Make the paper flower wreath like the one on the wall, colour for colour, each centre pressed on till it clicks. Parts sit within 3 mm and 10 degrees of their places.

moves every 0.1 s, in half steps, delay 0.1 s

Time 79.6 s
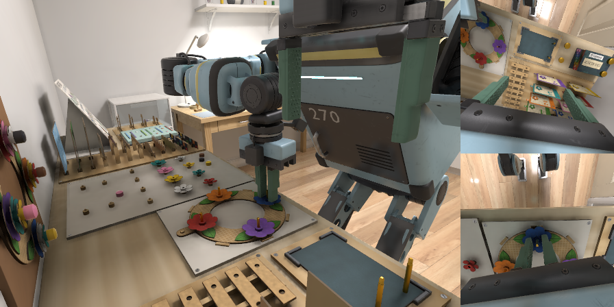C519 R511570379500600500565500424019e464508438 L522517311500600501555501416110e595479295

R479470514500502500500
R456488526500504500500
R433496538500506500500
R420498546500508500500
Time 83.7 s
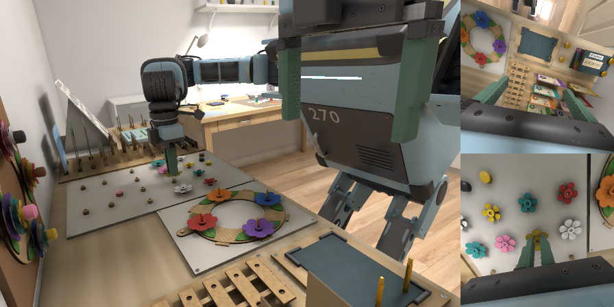C519 R455566412500600500548500412012e455507489 L522517311500600501555500416110e595479295

R554490454500494500500
R570494438500492500500
R579498431503492499500
R580500433500492500500e505490413
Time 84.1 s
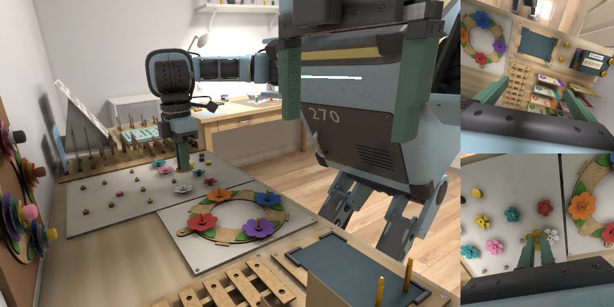C519 R466562403500600500551500414012e454505478 L522517311500600501555500416110e595479295

R574504438500494500500
R563506447500496500500
R546508460
R528508477
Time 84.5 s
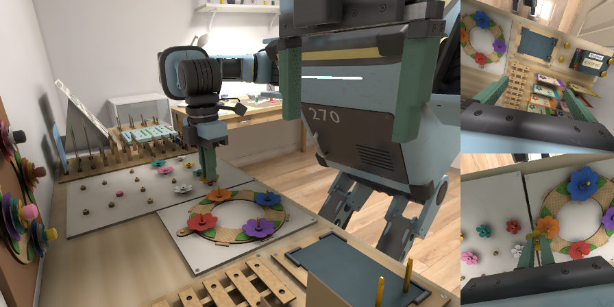C519 R482562389500600501555501417012e456504461 L522517311500600501555500416110e595479295

R514504490
hold
hold
hold
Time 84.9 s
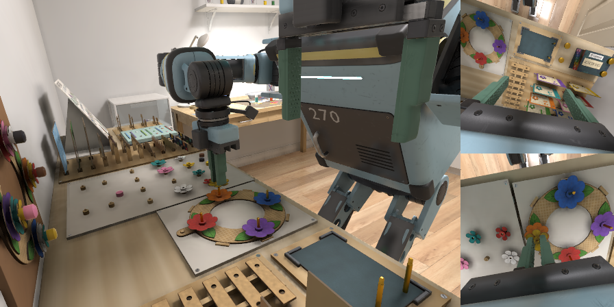C519 R485563386500600500555500417012e457505456 L522517311500600501555500416110e595479295

hold
R497504501500504500500
R497506503500506500500
R499512502
R500516500500502500500
